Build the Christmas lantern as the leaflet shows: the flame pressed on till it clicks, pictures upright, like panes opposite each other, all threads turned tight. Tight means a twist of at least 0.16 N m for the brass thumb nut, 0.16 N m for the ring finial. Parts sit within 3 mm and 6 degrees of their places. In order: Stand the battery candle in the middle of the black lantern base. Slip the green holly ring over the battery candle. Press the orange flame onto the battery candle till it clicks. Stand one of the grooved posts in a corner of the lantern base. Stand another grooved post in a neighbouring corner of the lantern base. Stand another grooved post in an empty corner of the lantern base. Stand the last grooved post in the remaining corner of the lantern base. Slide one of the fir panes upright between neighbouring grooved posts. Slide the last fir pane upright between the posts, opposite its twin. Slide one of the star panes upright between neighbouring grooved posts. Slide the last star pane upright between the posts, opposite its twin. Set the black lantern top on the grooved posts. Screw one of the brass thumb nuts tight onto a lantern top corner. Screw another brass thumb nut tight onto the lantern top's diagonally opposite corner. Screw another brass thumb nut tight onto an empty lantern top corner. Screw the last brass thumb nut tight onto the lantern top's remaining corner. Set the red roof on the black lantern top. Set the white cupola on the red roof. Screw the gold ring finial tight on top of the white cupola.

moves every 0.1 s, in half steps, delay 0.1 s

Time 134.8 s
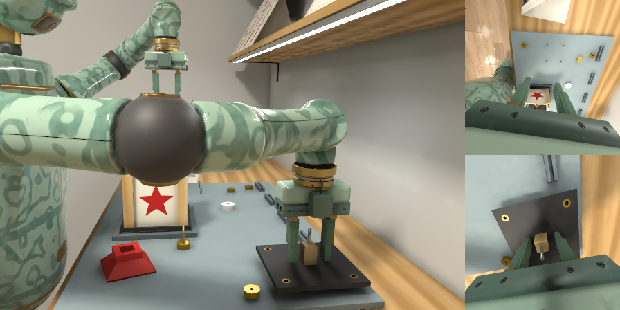C510 R531569394500600500599500515037e480511342 L455509507499600500600501497046e407482553

R498498500
hold
hold
R500486500
R498468502
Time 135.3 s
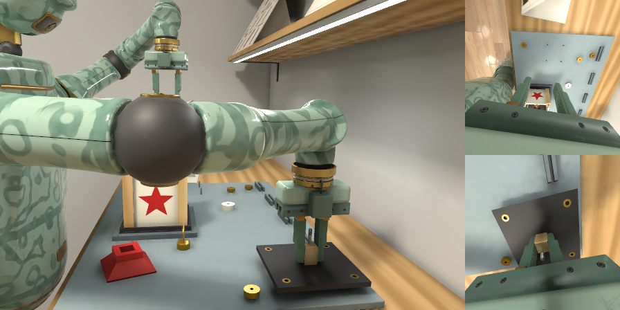C510 R531569394500600500599500515022e480511342 L455509507499600500600501497046e407482553

R486446510
R473430520
R461422533
R449424543
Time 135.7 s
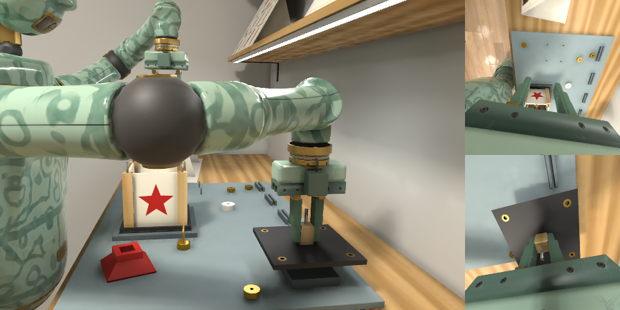C510 R528559396500600500599500515022e480505342 L455509507499600500600501497046e407482553

R440432550
R438436554
R435442557
R433446559
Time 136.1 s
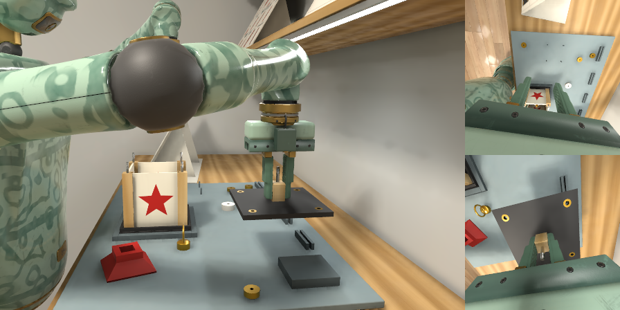C510 R516544406500600500599500515022e479497344 L455509507499600500600501497046e407482553

R431450561e503482535
R428454563e503484539
R426460562
R425464562
